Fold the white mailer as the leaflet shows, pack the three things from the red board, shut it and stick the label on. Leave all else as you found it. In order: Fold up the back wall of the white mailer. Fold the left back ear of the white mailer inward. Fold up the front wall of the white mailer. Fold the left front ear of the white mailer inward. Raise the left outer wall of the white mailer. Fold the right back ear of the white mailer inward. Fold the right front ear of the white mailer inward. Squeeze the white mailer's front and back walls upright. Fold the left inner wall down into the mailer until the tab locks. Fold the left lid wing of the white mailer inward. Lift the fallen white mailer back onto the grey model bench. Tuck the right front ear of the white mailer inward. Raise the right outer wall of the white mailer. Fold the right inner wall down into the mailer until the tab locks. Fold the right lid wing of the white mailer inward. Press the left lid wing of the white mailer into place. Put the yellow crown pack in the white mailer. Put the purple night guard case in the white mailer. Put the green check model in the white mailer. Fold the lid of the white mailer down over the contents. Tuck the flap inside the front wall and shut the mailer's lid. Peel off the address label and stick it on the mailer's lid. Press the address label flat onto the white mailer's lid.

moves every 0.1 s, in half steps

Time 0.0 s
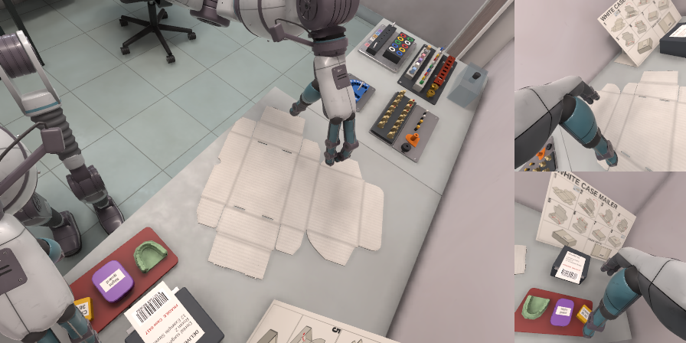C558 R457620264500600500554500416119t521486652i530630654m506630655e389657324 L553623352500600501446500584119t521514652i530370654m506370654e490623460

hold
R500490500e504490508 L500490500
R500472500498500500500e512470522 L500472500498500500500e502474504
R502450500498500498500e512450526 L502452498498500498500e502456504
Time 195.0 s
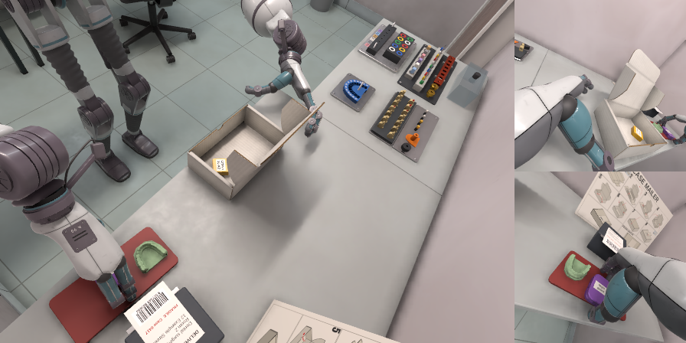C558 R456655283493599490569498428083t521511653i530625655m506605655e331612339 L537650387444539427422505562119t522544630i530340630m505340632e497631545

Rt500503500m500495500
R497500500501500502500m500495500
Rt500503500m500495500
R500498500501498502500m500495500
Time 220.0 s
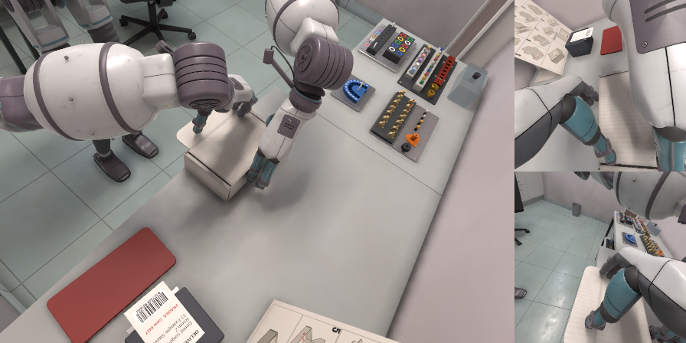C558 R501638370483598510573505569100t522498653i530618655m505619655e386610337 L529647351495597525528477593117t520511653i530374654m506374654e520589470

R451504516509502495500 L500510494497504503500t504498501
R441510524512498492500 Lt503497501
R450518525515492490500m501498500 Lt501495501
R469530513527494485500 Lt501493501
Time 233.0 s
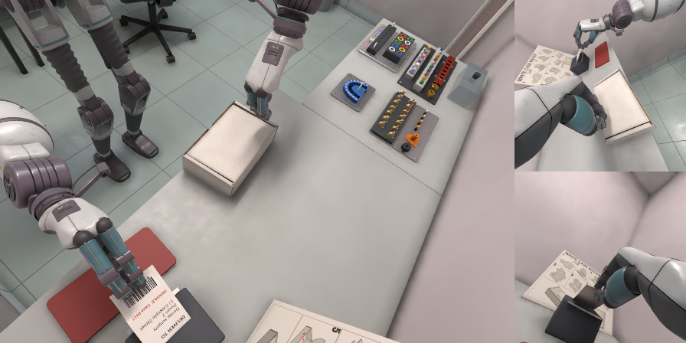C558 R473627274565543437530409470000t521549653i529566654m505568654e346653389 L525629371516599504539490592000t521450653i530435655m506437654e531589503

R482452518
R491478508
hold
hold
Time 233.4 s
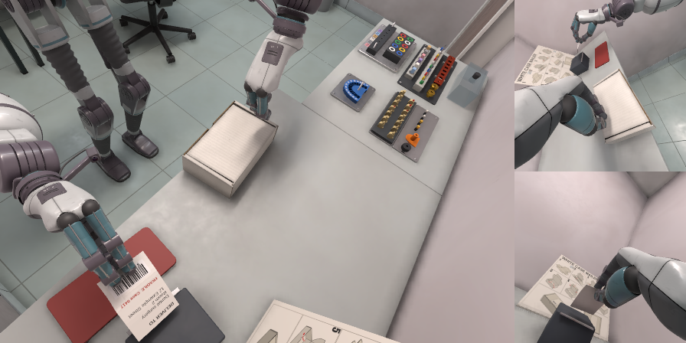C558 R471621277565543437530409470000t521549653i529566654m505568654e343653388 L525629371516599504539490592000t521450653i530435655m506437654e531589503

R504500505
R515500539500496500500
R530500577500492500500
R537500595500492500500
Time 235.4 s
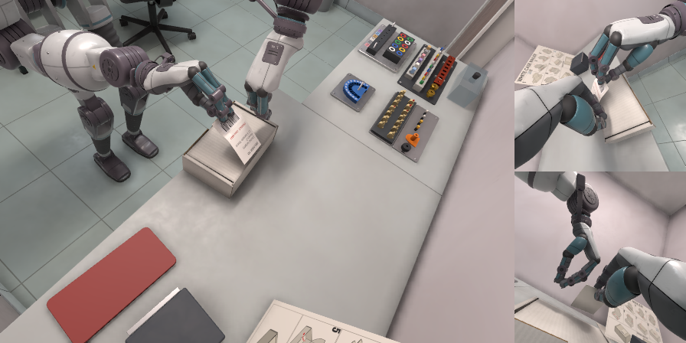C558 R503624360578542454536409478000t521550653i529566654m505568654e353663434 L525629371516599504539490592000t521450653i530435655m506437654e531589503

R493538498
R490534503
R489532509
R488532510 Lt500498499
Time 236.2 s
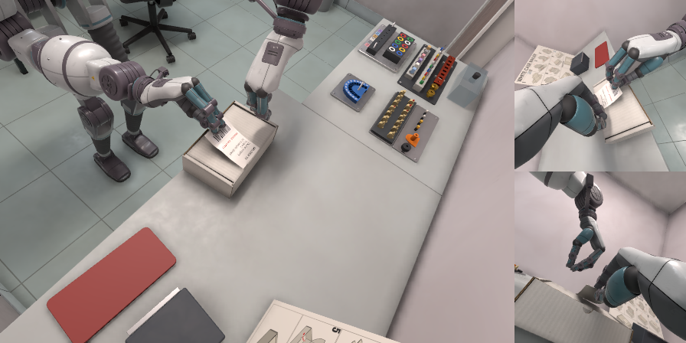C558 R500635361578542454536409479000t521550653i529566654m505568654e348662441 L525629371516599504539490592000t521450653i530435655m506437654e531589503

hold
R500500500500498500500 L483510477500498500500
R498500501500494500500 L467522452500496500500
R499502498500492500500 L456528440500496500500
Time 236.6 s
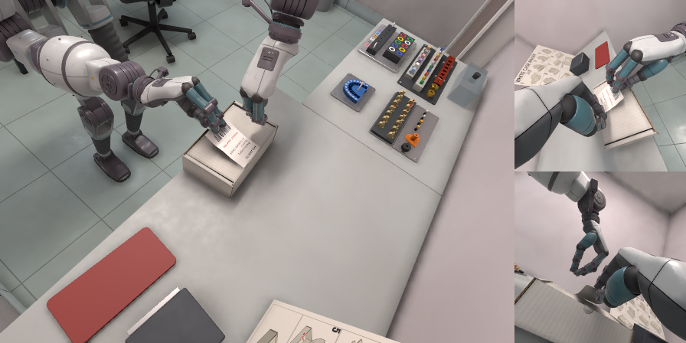C558 R500635362579542455537409479000t521550653i529566654m505568654e347662438 L522631367516599504538490592000t521450653i530435655m506437654e529590498

R497500497500494500500 L460526442500496497500
R500500500500496500500 L467526455499496498500
L475526468
L490526485500498500500
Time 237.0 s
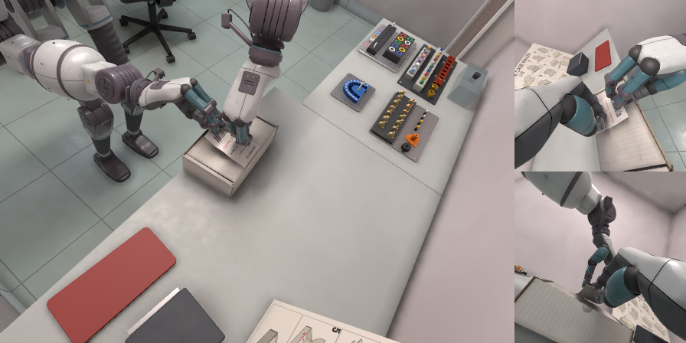C558 R500636362580542458537409480000t521550653i529566654m505568654e345662434 L515637357517599505535490593000t521450653i530435655m506437654e526593489

L496524495e496504498
R499500498 L500526500
L500526500
Rt499506498 L498530501i500502499
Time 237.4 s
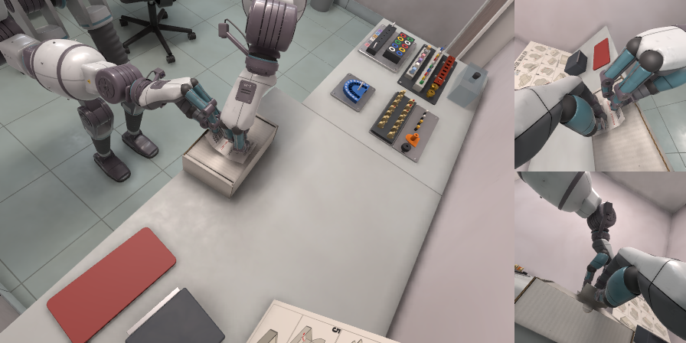C558 R500636362580542458537409480000t521548653i529567655m505568654e345662434 L514641356517599505534490593000t521451653i530438654m506437654e525594488

L500532503
L501532504t501496499
Lt501496499i500498501
Rt500511496i500497499m500500501 Lt501496499
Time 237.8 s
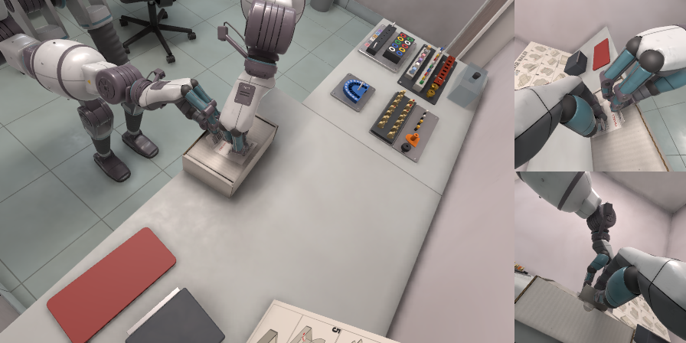C558 R500636362580542458538409480000t520546654i529566654m505567653e345662434 L514642355516599504535491593000t520453653i530440653m506437654e524595488

hold
Rm501498500 Lt501496499
Lt501497499i501496501
hold
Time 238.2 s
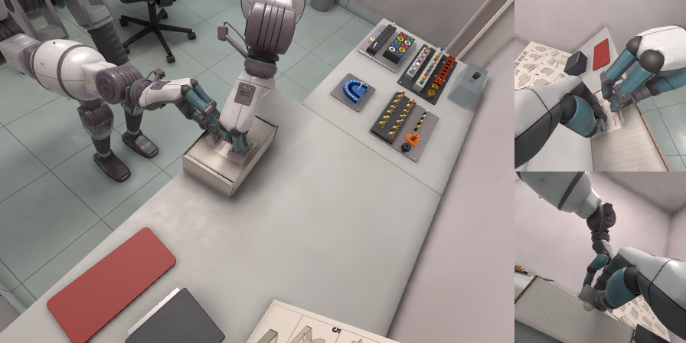C558 R500636362580542458538409480000t520546653i530566654m506566654e345662434 L514642355516599504535491593000t520453653i530440653m506437654e524595488

Rt500508498m500499500
R502488499t500502500i500499500m499500500 Lt501497499
R503486497t500499500i500501500
R502488499m500501500
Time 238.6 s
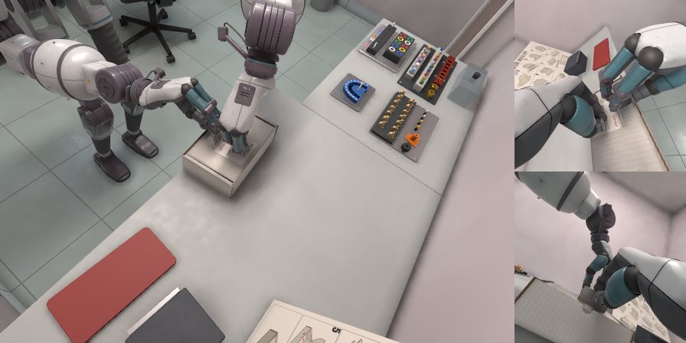C558 R500635361580542458537409480002t521543655i529565654m505566654e345662433 L514642355516599504534491593000t520453653i530440652m506437654e524595488

R497494503t500504499i500501500m501500500
R488498508t500505499 L504526507t501498499i501496502
R481498511t500504499i500501500m500502500
R479498513t500502498i500505500m500506500
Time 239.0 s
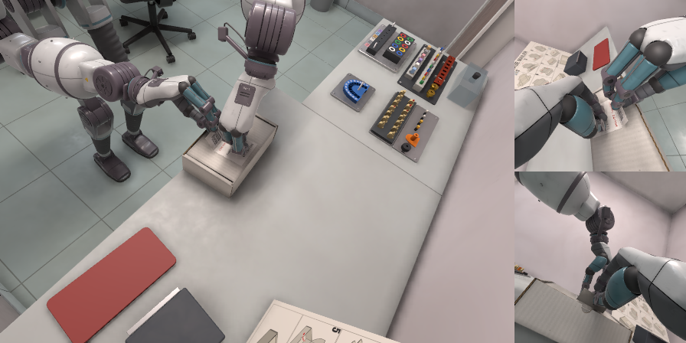C558 R499635362580542458537409480007t520539655i530567654m506566654e343661435 L514642355516599504535491593000t520453653i530440652m506437654e524595488

R481496511t500508497i500502500m500502500
R482500510t500508496i500504500m500504500 Lt502488496i500501500m500503499
R484506509t500511496m500502500 Lt503477492i499506497m500506497
R485512507t499507496i500506500m500505500 Lt504473490i499510496m501507497
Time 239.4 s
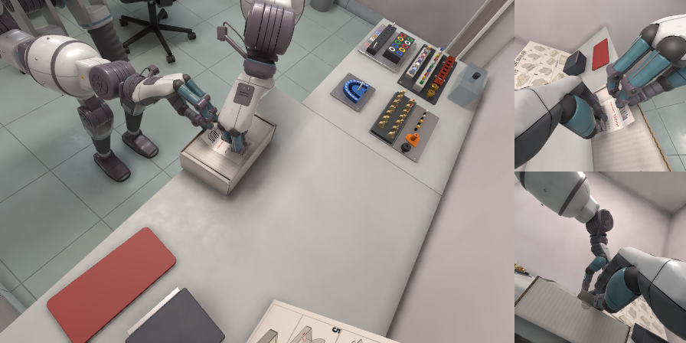C558 R495636364580542458537409480013t521538654i530571654m506572654e340661437 L513642356515599504535490593000t519452652i531442651m506439653e524595488

R490518506t500501498i500508500m500507500 Lm501505497
R498530501t500489501i500510500m500510500 Li498510496
R504532499t500486502i500511500m500511500 Lt505476490
R506534498t500480502i500511500m500511500
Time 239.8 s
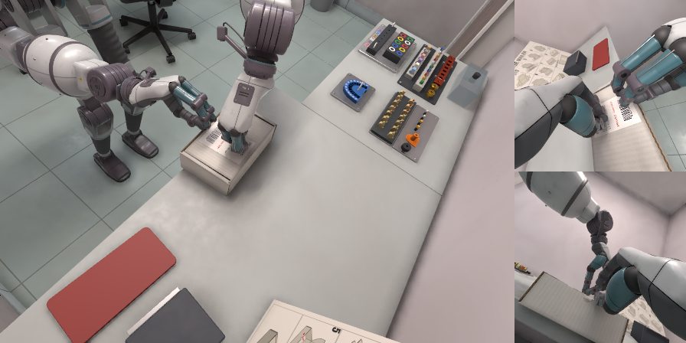C558 R493639366581541458536409481017t521545650i530582654m506582654e339660440 L513642356516599504535490593000t519450652i531442652m507439653e524595488

R506538498t501470503i500511500m500511500 Lt506475490i498511495
Rt501463504 Li498511495
R509528495t501458506
Rt502454506 Lt505479492i498508496m500504498
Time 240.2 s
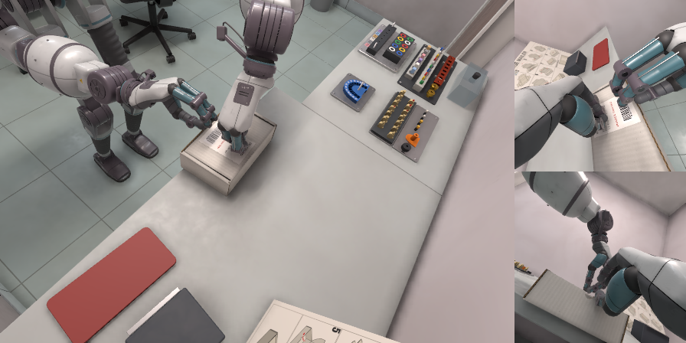C558 R493641366581541458536409481026t522547646i530593654m506593654e338660441 L513642356516599504534491593000t519450652i531442652m507439653e524595488

Rt502451505 Lt504486495i499503499m499502499
R510526494t500468507i500499500m500499500 Lt503493497i500499500m499499500
R509514495t499479506i500496500m500495500 Lt502500499i501494502m499497501
R506488498t499491502
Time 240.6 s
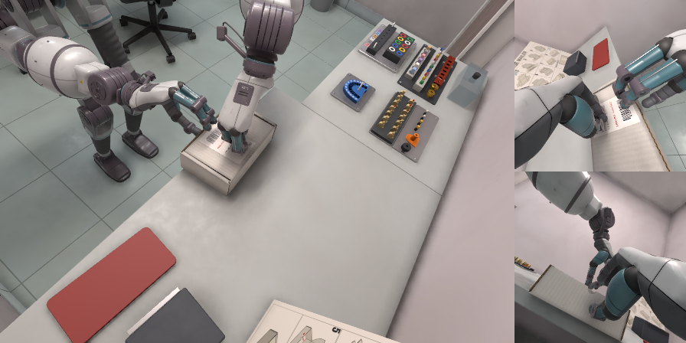C558 R493643366580542458537409480053t522518653i530592654m506592654e338661441 L513642356516599504535491593000t518452652i530442651m505438653e524596488

R497464503t499500500i500496500m500496500 L508524503t503494499i500496502m500500501
R491472505t500502500i500496500m500496500 Lt504483495i500503499m501504498
R497486503t500506500i500496500m500496500 Lt505474490i499509496m501507496
Ri500496500m500496500e494500490 Lt506475490
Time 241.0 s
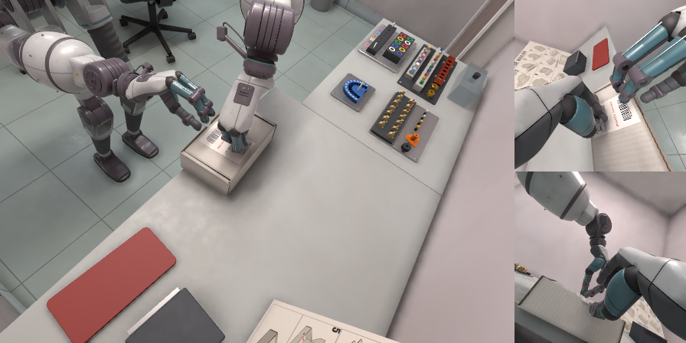C558 R491637367580542458537409480044t522522653i530586654m506586654e337660440 L513642356516599504535490593000t518450651i531442652m506438653e524596488

Rt500506500i500496500m500496500
R502502499t500505500i500496500m500496500 Lt506477491i498509496m501506497
Rt500505500i500496500m500496500e495498488
Rt500505500i500496500m500496500 Lt506476491i497510496
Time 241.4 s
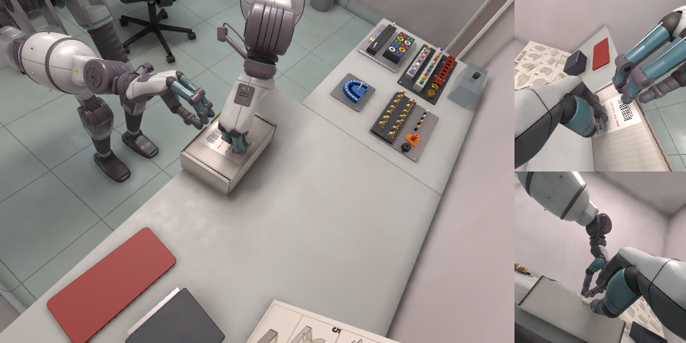C558 R491637367580542458537409480032t522529653i530581654m506581654e336660438 L514642355516599504534490593000t518448651i532443652m506438653e524596488

Rt500505500i500496500m500496500e493498485
Rt500506500i500496500m500496500
Rt500506500i500496500m500495500e492498481
Rt499506500i500496500m499495500 Li499510495
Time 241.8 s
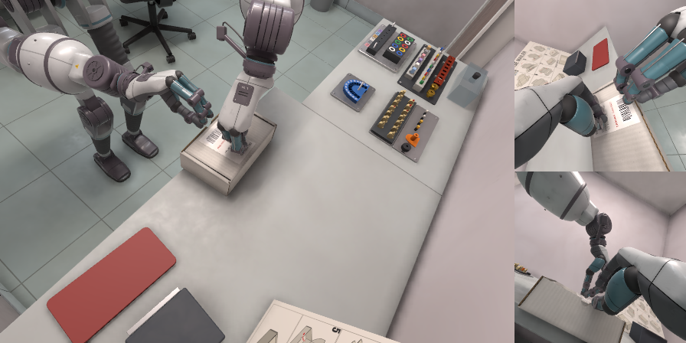C558 R491637367580542458537409480020t522535653i529576654m506576654e334660435 L513642356516599504535490593000t517449652i530443652m506438653e524595488

Rt499505500i500496500m499495500e488498471
Rt500505500i500496500m500496500e486498462
Rt500506500i500496500e482496455
R504502499t500506500e480492446
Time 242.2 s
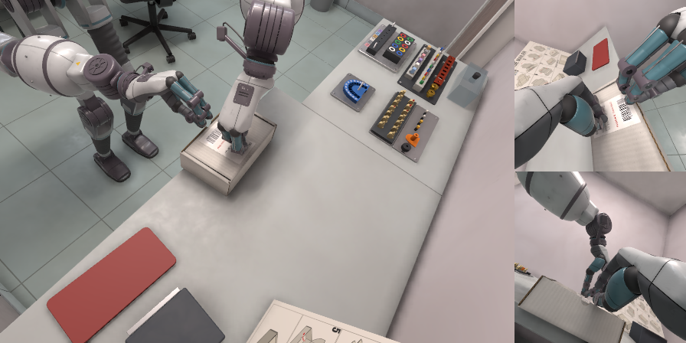C558 R491637367580542458537409480008t522542654i529571654m506570654e331659428 L513642356516599504535490593000t517449652i530443652m506438653e524596488

R497504505500502500500t500498500i500505500m500506500e474490454
R478510524501508502500e468492509
R468522536501512502500e466492543 L505518506500502497500
R477534535500512500500e472494535 L501504510500506497500
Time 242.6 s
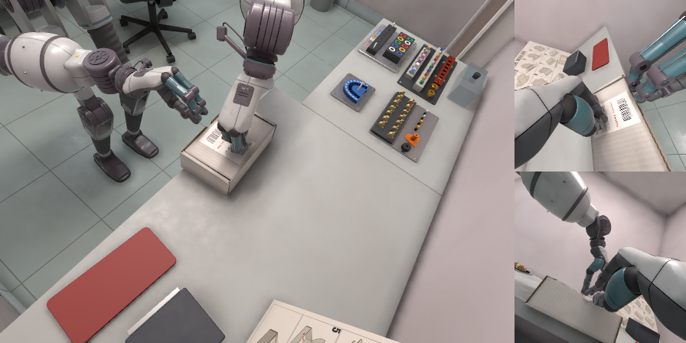C558 R488638370579542455537409478014t521541654i529575654m506575654e325657427 L513642355516599505535490593000t517449652i530443652m506438653e524595488

R491548523 L499490508500508500500
R502560514 L507478499
R507554508 L515472490
R510534499 L518484487
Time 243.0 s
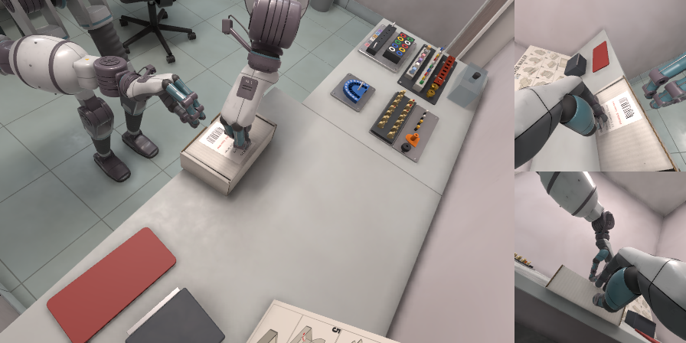C558 R487648375577542452535409478016t521540654i529576654m506576654e322657425 L514639356517599503538490592000t517448652i531441652m506437653e525593488

R513516494 L516498488
R516506491 L510502494
R516506491 L507502496t507478491i498511495
R515504493501502502500 L512504492500502500500t505486494i499505497m500504498
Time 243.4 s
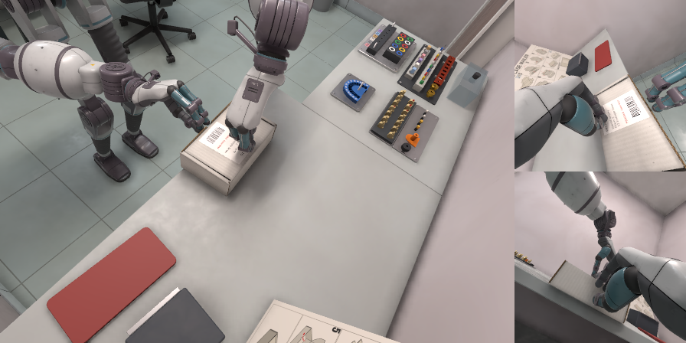C558 R490651373577542452535409478016t521540654i529576654m506576654e325657423 L517637354516599504538490592000t517448652i530441653m506437653e525592486

R515502493500504500500 L519504486500504500500t504493497i500501499m500501499
R522502492500506500500 L523506483500506500500t503501500i501496502m499499501
R526502491500506500500e531508497 L523506483t503502500i501496502m500498501
R522502492501506502500e524504485 L523506483500504500500
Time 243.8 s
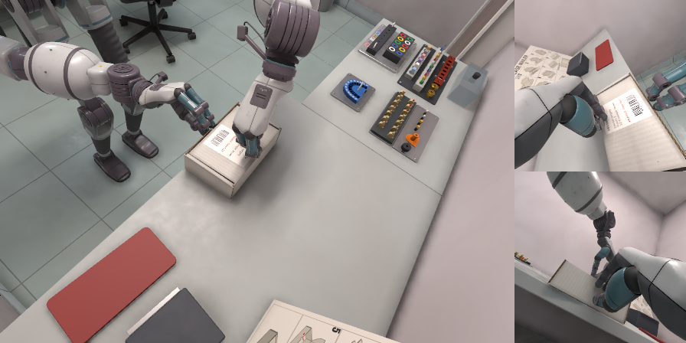C558 R494651371575542449534409476015t521540654i529576654m506576654e331659425 L522638351517599503541490591000t518450652i531437654m505436654e525591483

R513502494i501501501e514502483 L519504486500504500500
R507502496500502500500 L509502492t501498499i500501499m500501499
Lt502488496i500508497m500505498
Lt503479492i499514494m501508497
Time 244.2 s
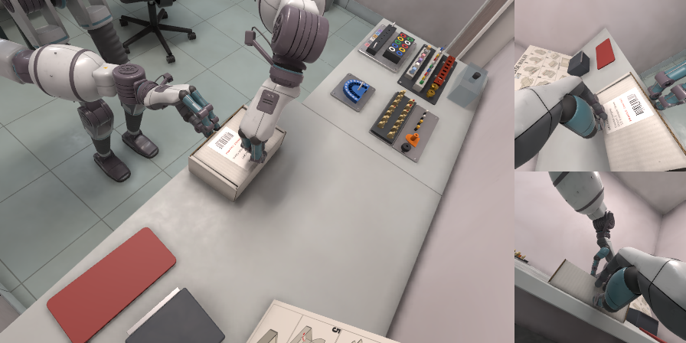C558 R496651370574542447534409475016t521540654i530576655m506576654e333659422 L524638349516599503543490590000t519450651i531436654m505436654e524591481

Lt503483493i499511495m501506497
Lt502491497i498505498m500503499
Ri499500499 Lt501499500i498500500m499500500
R497504500 L499504498t500504501i499497501m500498501
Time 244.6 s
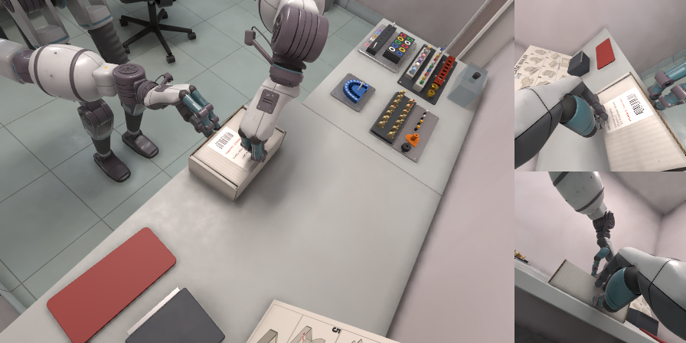C558 R496651370574542447534409475016t521540654i530576655m506576654e333659422 L524638349517599503543490590000t520447651i532437654m505437654e524591481

Lm500499500
hold
Lt501499500i500502500
Lt502488496i499509497m501504498
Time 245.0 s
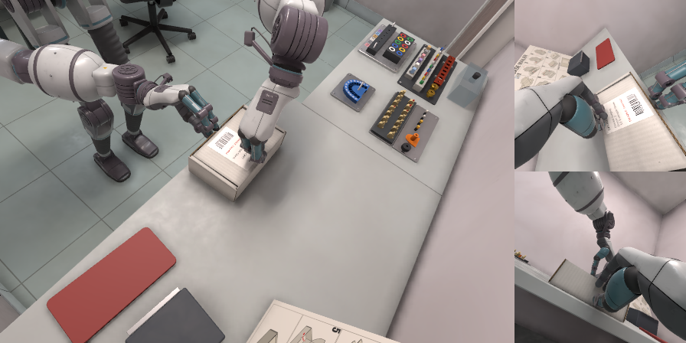C558 R496652370574542448534409475016t521540654i529576654m506576654e333659422 L524639349517599503543490590000t519450651i532435655m505436654e524591481

L500502500t503479491i498515493m501507496
L502510509500498500500t503480491m501507496
L506522519500496500500t502488495i499507496m500504498
L507528520500496500500t501497499i498502499m500501500
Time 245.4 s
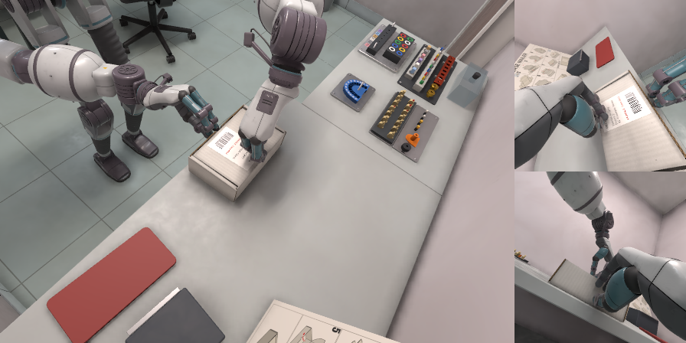C558 R496652370574542448534409475016t521540654i529576654m506576654e333659422 L525641351517599503542490590000t520446650i533438653m506438653e524592483

L503526513t500504501i499498501m500499501
L492524512t500505501i499497501e502506514
L479526521
L468526527
